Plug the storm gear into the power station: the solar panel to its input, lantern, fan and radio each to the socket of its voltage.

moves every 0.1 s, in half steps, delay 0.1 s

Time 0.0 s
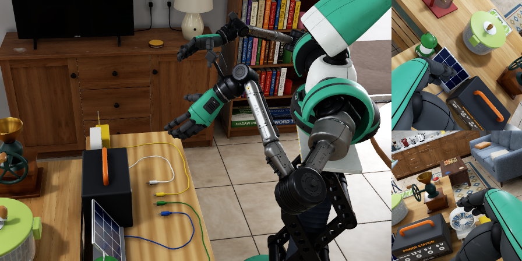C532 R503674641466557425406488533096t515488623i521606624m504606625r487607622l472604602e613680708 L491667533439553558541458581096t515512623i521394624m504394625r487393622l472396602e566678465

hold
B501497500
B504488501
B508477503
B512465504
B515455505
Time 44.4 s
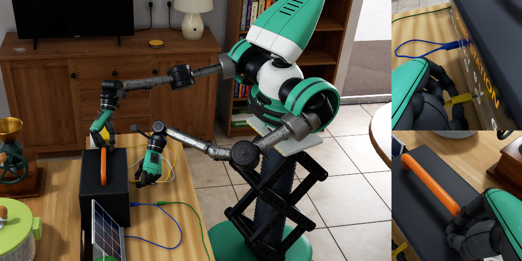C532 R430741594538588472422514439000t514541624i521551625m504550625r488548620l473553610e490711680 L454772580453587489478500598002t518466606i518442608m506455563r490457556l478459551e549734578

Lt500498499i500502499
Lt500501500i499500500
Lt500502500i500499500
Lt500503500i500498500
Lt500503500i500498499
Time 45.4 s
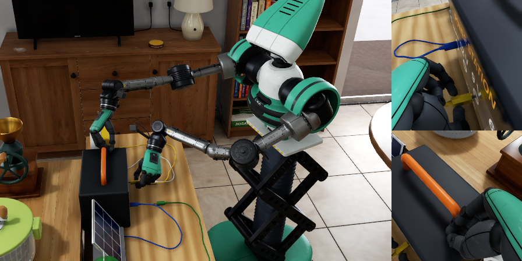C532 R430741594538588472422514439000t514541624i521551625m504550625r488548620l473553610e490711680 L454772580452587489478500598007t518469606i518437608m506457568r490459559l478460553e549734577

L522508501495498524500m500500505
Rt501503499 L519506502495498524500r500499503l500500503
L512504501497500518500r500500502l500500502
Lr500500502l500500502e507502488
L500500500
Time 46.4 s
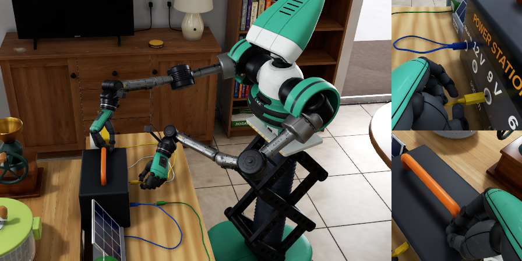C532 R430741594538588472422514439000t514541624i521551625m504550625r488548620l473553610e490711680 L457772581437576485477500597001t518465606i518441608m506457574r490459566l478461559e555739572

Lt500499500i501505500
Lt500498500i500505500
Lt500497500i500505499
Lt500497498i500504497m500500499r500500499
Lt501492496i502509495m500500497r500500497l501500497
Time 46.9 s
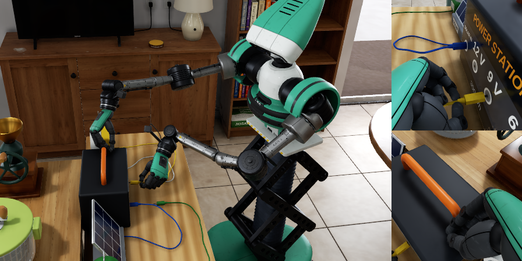C532 R430741594538588472422514439000t514541624i521551625m504550625r488548620l473553610e490711680 L457772581437576485477500597000t518464607i519446609m506457574r490459566l478461559e555739572

L497500500t501488493i502512492m500500497
L493500500i502511493m500500497r500500497
L487500500i501511493m500500497r500500497l501499498
L483500500t502488493i501512492m500500497l501499498
L480500497t503487493i503513492m500500497r500500497l500500498
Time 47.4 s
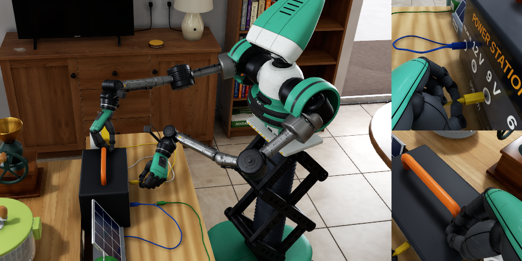C532 R430741594538588472422514439000t514541624i521551625m504550625r488548620l473553610e490711680 L457773581437577485477500597000t517462605i520448607m506457570r490460562l479461556e555739572

L477500498t503486492i503514491m500500497l500500498
L478502499m500500497r500499497l500500498
L480500500t503486493m500500497l500499498
L480500497
L486500499i503514492m500499498r499499498l500499499
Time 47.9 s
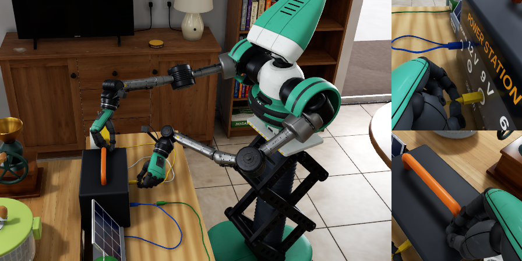C532 R430740594537589473422514439000t514541624i521551625m504550625r488549620l473553610e490711680 L455773581437576485477500597000t516461604i519448606m507457565r490459558l479460553e553738574

L493500500
hold
L493502500
hold
hold
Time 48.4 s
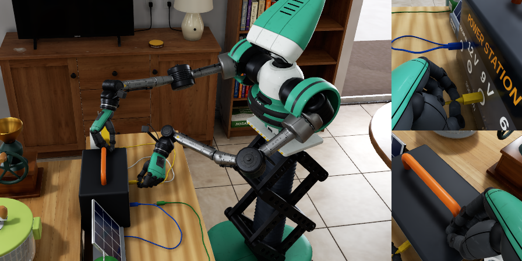C532 R430741594538588472422514439000t514541623i521551625m504550625r488548620l473553610e490711680 L455772580437576485477500597000t515461604i519448607m507456563r490458556l478459552e554738574

L496500499
L500500500m500499500r500499500l500499499
Lt504492496i502508495m500500502r500500501l500500501
Ri500498499 L500502500t503502501i500497499m500501507r500501503l501503503
L502502501t502508502i499489500m500501506r500502508l501502505
L504500501t502509503i499488501m500500508r500501505
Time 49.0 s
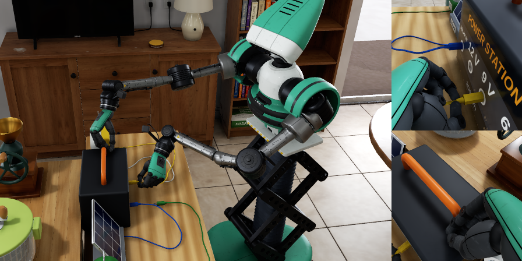C532 R430741594538588472422514439000t514541624i521551625m504550625r488547620l473553610e490711680 L455772581437576486477500597000t517463605i519445607m507457567r490459559l479460553e554738573

L512488501t500508502l500500503
L524476501t500503500i499497501m500500504r500500502
Rt500502499 L548470496501500496500t499504499i499496500l500500502
L567474488502500491500r500500502e533506452
L586490472504502485500r500500502l501500502
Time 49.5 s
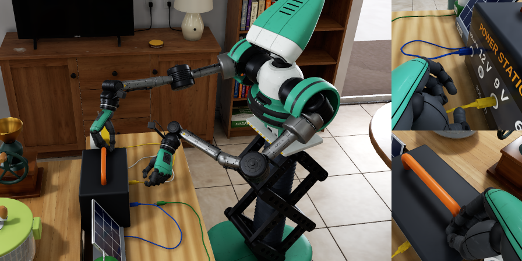C532 R430741594538588472422514439000t514541623i522550625m504550625r488547620l473553610e490711680 L463768580438577486478500597012t517472606i517434608m507457574r490460564l478461558e557740569

L593510462504504478500
L586530462504502478500
L568542469503502482500
L543546482
L520542493501500496500e520508490
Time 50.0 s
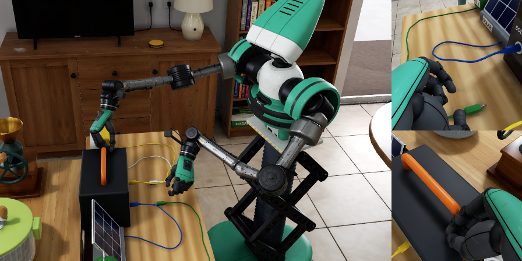C532 R430741594538588472422514439000t514541623i522550625m504550625r488547620l473553610e490711680 L485774572450586490480500598015t517474606i517432608m507457574r490460566l479461559e573744556

L506526499
hold
hold
hold
L491508498
L482518497
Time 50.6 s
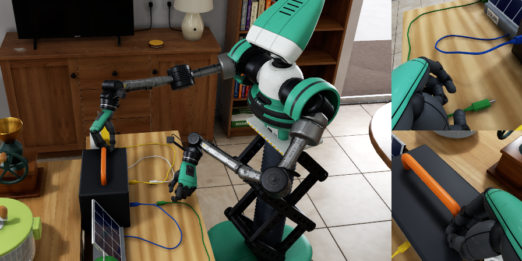C532 R430741594538588472422514439000t514541623i522550625m504550625r488547620l473553610e490711680 L486777572451587490480500598015t517474606i517432608m507457574r490460566l479461559e574744555

L471528496
L465534494
Rt501503500 L468534496
L478530496
L487526498
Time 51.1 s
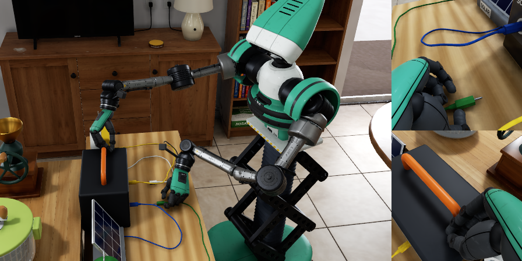C532 R430741594538588472422514439000t514541624i522550625m504550625r488547620l473553610e490711680 L478785571451587490480500598015t517474606i517432608m507457574r490460566l479461559e570745559

Rt501503499 L491522498t500497500i500503500
L496514499t501495500i501505500
L496512499
Li500505501
L496510499i500504501
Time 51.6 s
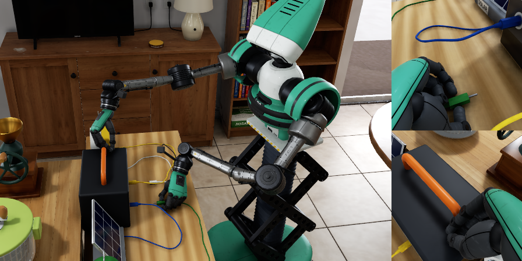C532 R430741594538588472422514439000t514542624i522551625m504550625r488548620l473553610e490711680 L477787570451586490480500598008t518469606i518437607m507457574r490460566l479461559e570746561

Lt499499501i500504501
L497508500t499498500i500504500
Lt499497500i500505500
Lt500496500
Lt500499500i500501500
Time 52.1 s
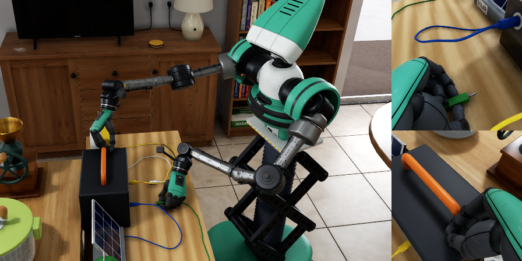C532 R430741594538588472422514439000t514542624i522551625m504550625r488548620l473553610e490711680 L476787570451586490480500598004t518468606i518442608m507457574r490460566l479461559e569746561

Lt500495498i501504497m500500498r500500498l500500498
Rt501503499i499497499 Lt501491496i502508495m500500497r500500497
L499506502t501490495i502509495m500500497l501500497
L500500500t500490496i501510496m500500497r500500497
L500484500i501510496m500500497r500500497l501499497
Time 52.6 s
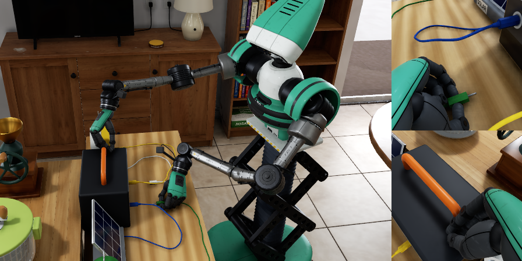C532 R430741594538588472422514439000t514541624i521551625m504550625r488548620l473553610e490711680 L476788570451586490480500598002t518466605i519442607m507456571r490460563l479461557e569746561

L500464500m500500497e494486491
Rt501503499 L499436502t501494498i502507497m500500497r500500497l500500498e491478486
Ri500498500 L499418502t501497499i501504498m500500497l500500498e485474486
L492418514m500500497r500499497l500500498e478476496
L484428531500502500500i500505497m500500497l500499498
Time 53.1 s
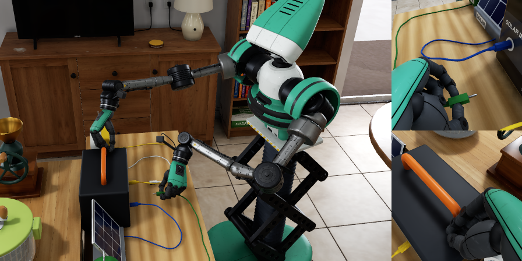C532 R430741594538588472422514439000t514541624i521551626m504550625r488547620l473553610e490711680 L476772571451586490480500598002t518466606i519442608m507456565r490460559l479460553e566741558

L470456560500508500500m500499498r500499498
L458484583500510500500m500499498r500499498l500499499
L451502596500512500500l500499499
L450506593500512500500r499499499e453488562
L455512566500510500500t500496498r499498499
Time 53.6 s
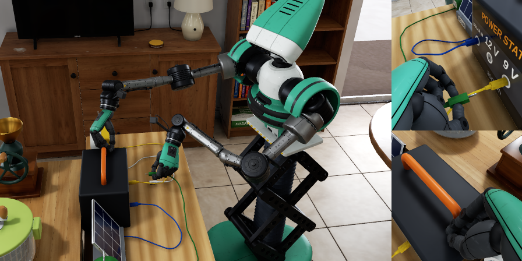C532 R430741594538588472422514439000t514541624i521551626m504550625r488547620l473553610e490711680 L467767589450587494487500599003t518466606i518442608m507455563r490458556l478459551e557739568

L461520538t500495497i501506496
L466524515500502500500t501493497i502507496r500499500
L470522503i502508496
L482516497t501492496i502509495
L494506498t501495498i500506497
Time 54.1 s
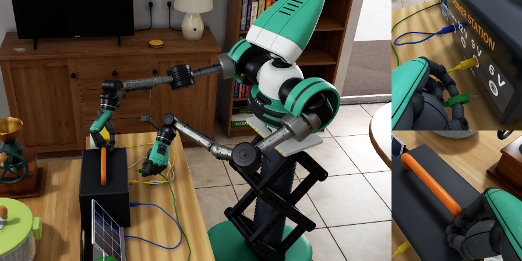C532 R430741594538588472422514439000t514541624i521551626m504550625r488547620l473553610e490711680 L458772596450587495490500600002t518466606i519442608m507455562r490457556l478458551e551737578

Rr499504502 Lt501497499i500504498
hold
hold
hold
L490500500500498497500e490486507
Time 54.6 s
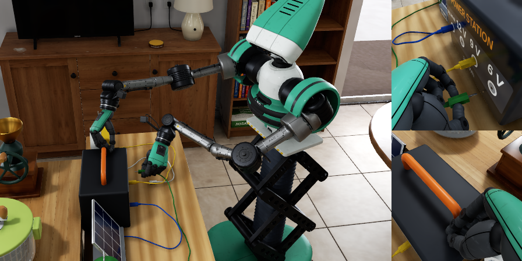C532 R430741594538588472422514439000t514541624i521551626m504550625r488547619l473553610e490711680 L458772596450587495491500600003t518466606i519442608m507455562r490457556l478458551e551737579

L481500498502494494500e479476514
L477498500500494493500e474470521
L478500499500494493500e478472523
Ri500497498 L481498498501496496500e482476517
Ri500497499 L486500499e488482509
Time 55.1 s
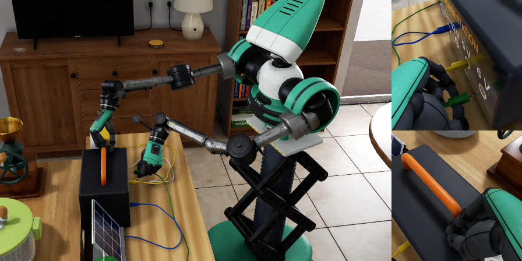C532 R430741594538588472422514439000t514541624i521551626m504550625r488547619l473553610e490711680 L454772596455589493486500599003t518466606i519442608m507455562r490457556l478458551e546731582

Ri500498499 L488500499e490484503
L487498498e492484504
Ri499497499
hold
hold
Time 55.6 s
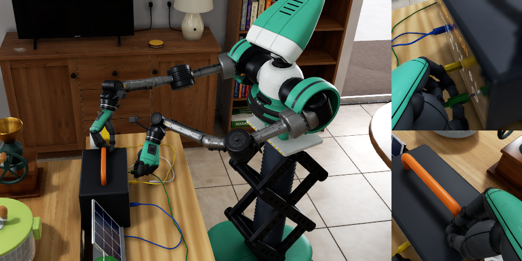C532 R430741594538588472422514439000t514541624i521551626m504550625r488548619l473553610e490711680 L451772595455589494486500599003t518466606i519442608m507455562r490457556l478458551e544727584

hold
hold
L493500500t501496498i501506497
L490500500i501505497e492488504
Ri500498499 Lt500499499i500502499e493484500
Lt500501500i500499500
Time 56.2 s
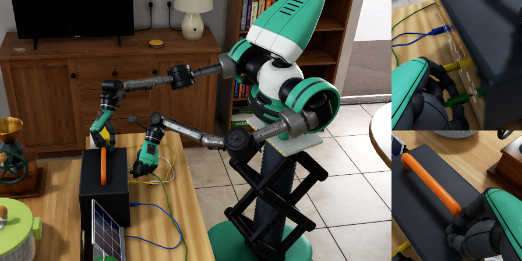C532 R430741594538588472422514439000t514541624i521551626m504550625r488548619l473553610e490711680 L450772595455589494486500599003t518466606i519442608m507455562r490457556l478458551e543726585

L498500499t500502500i500499500
Lt500503500i500498500
Lt500503501i500498500
Lt500502500i500498500
Lt500500501i500498500m500501504r500501502l500501501
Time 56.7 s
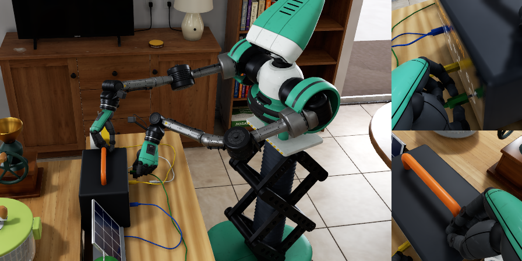C532 R430741594538588472422514439000t514541624i521551626m504550625r488548619l473553610e490711680 L450772595455589494486500599008t518469606i519439608m507455562r490457556l478458551e543725584

Lt500499500i499498500m500502507r500502506l501502505
Lm500502507r500501504l500501504
Ri499497499 L502502501499500502500m499500506r500503504l500501503e498494493
L510504500498496513500m499499505r500502504l500500502e508510483
L520504500495490524500
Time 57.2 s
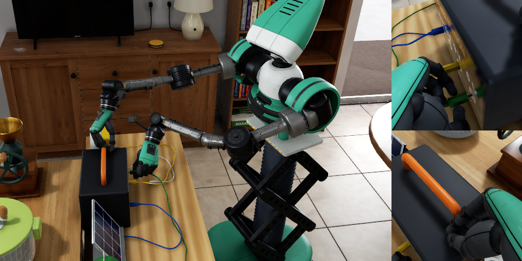C532 R430741594538588472422514439000t514541624i521551626m504550625r488547619l473553610e490711680 L451772595452587492485500599007t518469606i518436608m506457572r490460563l478460556e543725583

Ri500497499 L527506500496488529500l501500502
L526506502496488529500r500500502
L516504502496492519500r500499502l500500502
Lm500500501l500500502
hold
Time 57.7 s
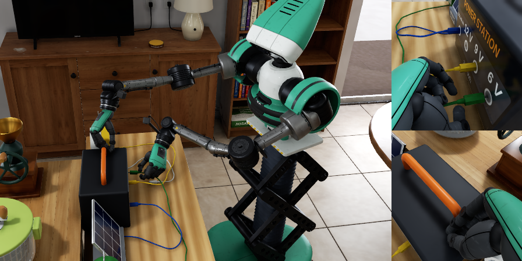C532 R430741594538588472422514439000t514541624i521551626m504550625r488547619l473553610e490711680 L455772595437576485477500597008t518469606i518436608m506457573r490460566l478460558e547731579

Lt500498500i501503500
Lt500495500i501505500
L498502499i501505500
Li500505500
Li500505500
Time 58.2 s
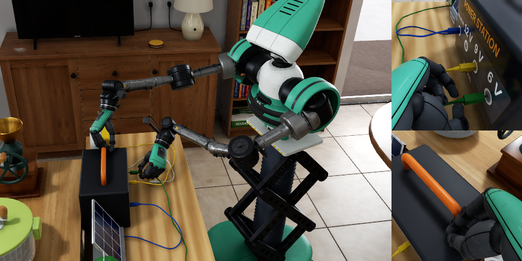C532 R430741594538588472422514439000t514541624i521551626m504550625r488547619l473553610e490711680 L455773595437577485477500597000t518464606i519441608m506457574r490460566l478460559e547731579

Li500506500
Lt500504500i501506499
Li501506499
Lt500498499i501503498
Lt500490496i501507495m500500498r500500497l501500498
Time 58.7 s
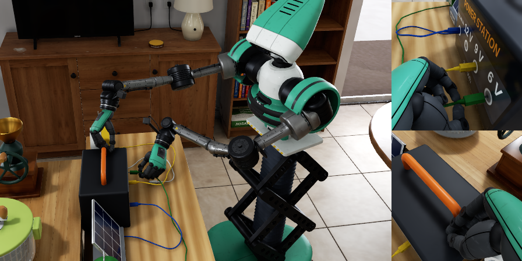C532 R430741594538588472422514439000t514541624i521551626m504550625r488547619l473553610e490711680 L455773595438577485477500597000t518467606i519448608m506457574r490460566l478460559e547731579

Lt501487494i502509493m500500497
Lt501488494m500500497r500500497l501500497
Li502510494m500500497r500500497
L497498500t501491496i502508495m500500497r500500497l501500498
Lt500494498i501506497m500500497r500500497l500500498
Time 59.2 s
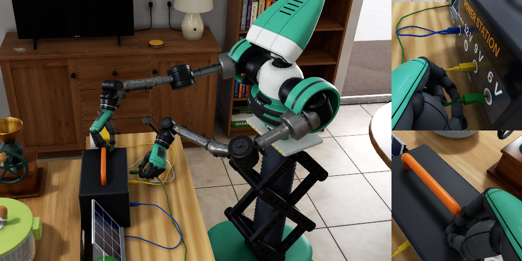C532 R430741594538588472422514439000t514541624i521551626m504550625r488547619l473553610e490711680 L455773595438577485477500597000t518463605i519448607m506457570r490460562l479460556e547731579

Lm500500497r500500497l500500498
L496500499t501492496i502508495m500500497l500500498e495490496
L493502500t501489495i502510494m500500497r500499497l500499498e491486498
L488500499t501488494i502511493m500500497l500499498e490484503
L483500500t502487493i503512492e491488508
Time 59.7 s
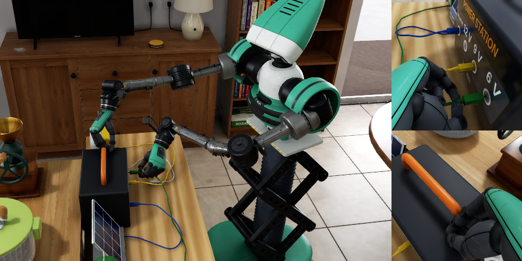C532 R430741594538588472422514439000t514541624i521551626m504550625r488548619l473553610e490711680 L455773595438577485477500597000t517463605i519448607m506457565r490459558l479459552e546729579

L478500499t502486492i503514491m500499498r500499499l500499499
L478502499t503485492l500499499
L478502499m500499499r499499499
L481502498t502486493r499499499
L481500498
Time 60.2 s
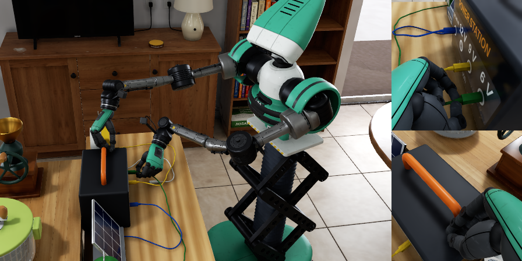C532 R431740594538589472422514439000t514541624i521551626m504550625r488550620l473553610e490711680 L452773595437577485477500597000t517462604i519448607m506455563r490458556l478458551e545728581

L487500498
L493500500
L494502498
hold
hold
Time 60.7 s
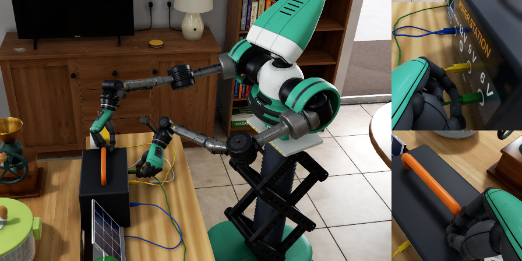C532 R430741594538588472422514439000t514541624i521551626m504550625r488548620l473553610e490711680 L453772595437576485477500597000t516462604i519448607m506455563r490458556l478458551e545728580

L496502499
L500500500r500499500
L500502500t503491496i502508495m500500502r500500502l500501501
Ri500498499 L500502500t502500500i500497499m500501504r500501504l500501503
L502502501t501507501i499489500m500501509r500501506l501502507
L504500501t501508502i499488501m500501506r500501504l501501504
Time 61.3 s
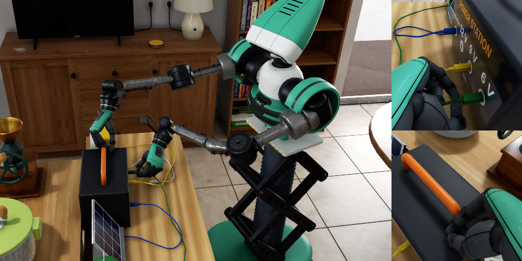C532 R430741594538588472422514439000t514541624i521551625m504550625r488547619l473553610e490711680 L453772595437577485477500597000t517463605i519446607m506456566r490458559l478459553e545728579

L513490500t500508502i499490501
L523478502t500503501i499497501m500500504r500500502l500500502
L543472510502500497500t500504500i499497500r500500502
Rt501502499 L559474514502500491500r500500502e514500465
L573492520503502482500r500500502l501500501e517506470
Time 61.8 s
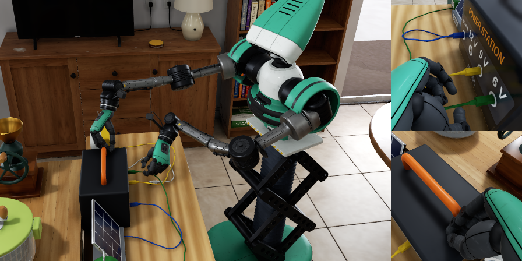C532 R430741594538588472422514439000t514541623i521551625m504550625r488548619l473553610e490711680 L462767597439578486477500597013t518473607i517433608m506457574r490459564l478460558e548729573

L576512522504502478500l501500501e517514480
L563520520506502479500r500501501e514514488
L544516515504500485500r500501501e503498490
L520508507502500491500e498490493
L506504502e497492498
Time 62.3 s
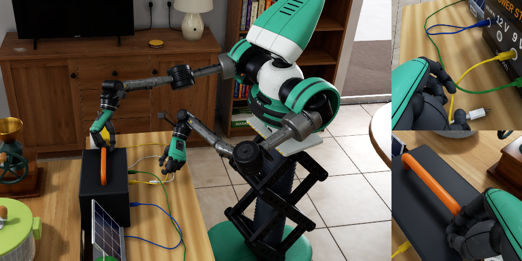C532 R430741594538588472422514439000t514541623i521551625m504550625r488548619l473553610e490711680 L476770601450586489479500598014t518474607i517433608m506457574r490460566l479461559e551731570

hold
hold
L481502506
L464506511
L455518514
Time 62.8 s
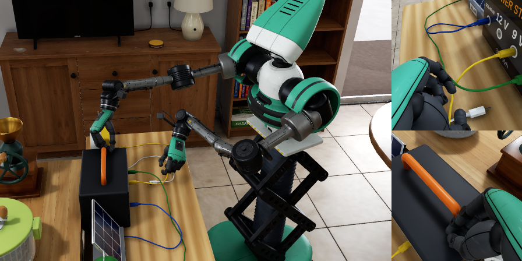C532 R430741594538588472422514439000t514541623i521551625m504550625r488548619l473553610e490711680 L474771602451586489479500598014t518474607i517433608m506457574r490460566l479461559e550729570

L456532512500502500500
L471552506
L490562497
L504554485
L508538476
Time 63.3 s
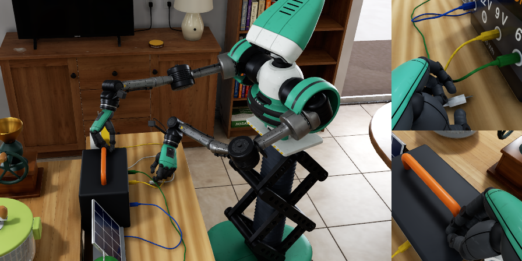C532 R430741594538588472422514439000t514541623i521551625m504550625r488548619l473553610e490711680 L467782603451587490479500598014t518474607i517433608m506457574r490460566l479461559e548731578

L507530480e508506486
L503530492t500497500i500503500
L498518499t500495500i501505500
L496510499
Li500505500
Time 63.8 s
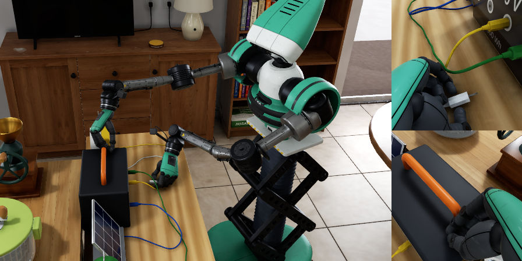C532 R430741594538588472422514439000t514541623i521551625m504550625r488548620l473553610e490711680 L468787600451586490480500598010t518471606i518436608m506457574r490460566l479461559e549733576

Li500505500
Rt501503500i499497499 L496508499t499498500
L496506499t499497500i500504500
Lt499496501i500504501
Ri500497499 Lt499500500i500500501
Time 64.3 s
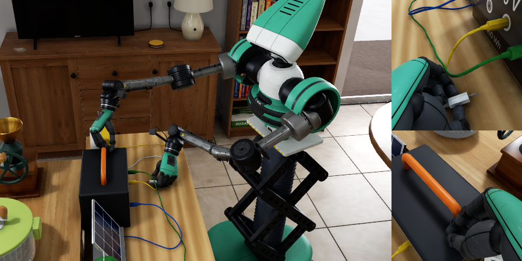C532 R430741594538588472422514439000t514541624i521551625m504550625r488548619l473553610e490711680 L468787600451586490479500598004t518468606i518442608m506457574r490460566l479461559e549733577

Rt501503499 Lt500496498i501504498m500500499r500500499l500500499
Lt500491496i501508496m500500497r500500497l500500497
Lt501488495i502510495
Li502510495m500500497r500500497l501500497
L499502502m500500497r500500497
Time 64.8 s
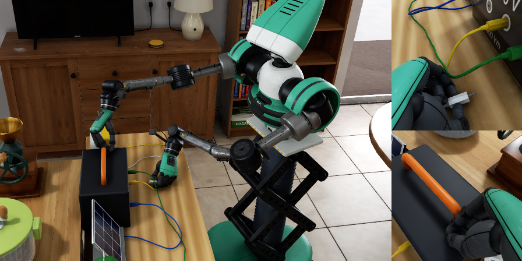C532 R430741594538588472422514439000t514542624i521551625m504550625r488548619l473553610e490711680 L468788600451586490479500598001t518466605i519443607m506457571r490460563l479460556e549733577

L497498500m500500497l501499498
L497482500m500500497r500500497l500500498
L499462502
L500436500t500493497i501508497m500500497r500499497l500500498
L501418496t500496498i501505498m500500497l500499498e491468478
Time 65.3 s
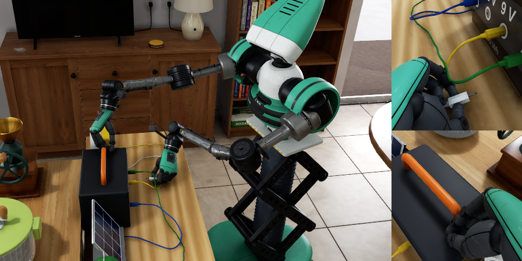C532 R430741594538588472422514439000t514541624i521551625m504550625r488548619l473553610e490711680 L468782600451586490480500598001t518466606i519442607m506457567r490460559l479460554e549732576

L501418478t500495498i501506498m500500497r500499498
Ri500498499 L501436456t500493497i501507496m500499498r500499498l500499499
L500468423t500492497i501509496l500499499
L498490399500502500500t501491496i502510495m500499499r500499499
L500504387t501490495i502510494m500499499r499498499e538488429
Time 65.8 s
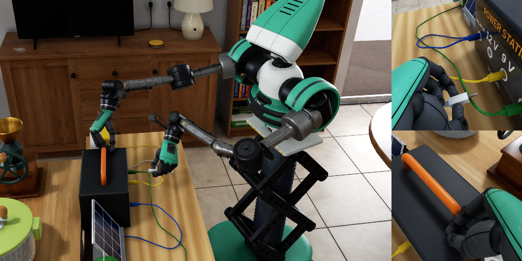C532 R430741594538588472422514439000t514541624i521551625m504550625r488548619l473553610e490711680 L468767588451587490480500598002t517466606i518442608m507456563r490458556l478459551e550726566

Rt501502499 L499508392500504500500t501491496i502509495
L488514419t500494498i501506497
L480520450t500495498
L474524475t501494498
L474524488
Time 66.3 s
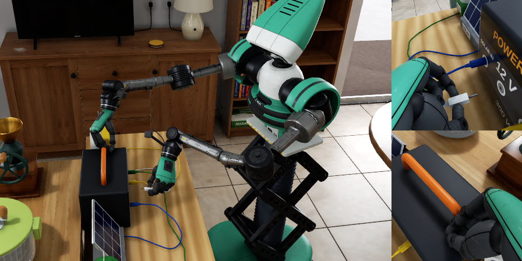C532 R430741594538588472422514439000t514541624i521551625m504550625r488548619l473553610e490711680 L466770567451586491482500598003t517466606i518443608m506455563r489457556l478458551e557725554

L482516497t501494497
hold
hold
hold
L490500500500498497500t500494498
